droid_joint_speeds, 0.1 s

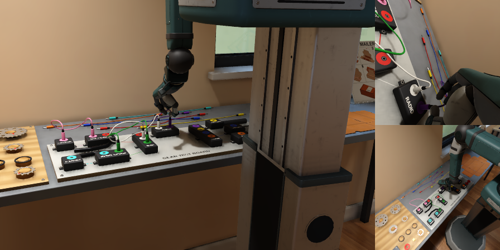R joints 89 75 110 -47 -31, 66 -467 73, -31 -15 -94, 43 -90 0, 7, tips 17 32 106, 18 63 108, 6 44 74. Torso joints 897. Base. Camera 347 693 426, -27 -91 -31, -96 28 2

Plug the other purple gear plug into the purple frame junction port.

[-0.04, -0.53, 0.48, -0.04, -0.05, 0.92, 0.000, 0.000, 0.000, 0.000, 0.000, 0.000, 0.000, 0.000, 0.000, 0.000, 0.000, 0.000, 0.00]
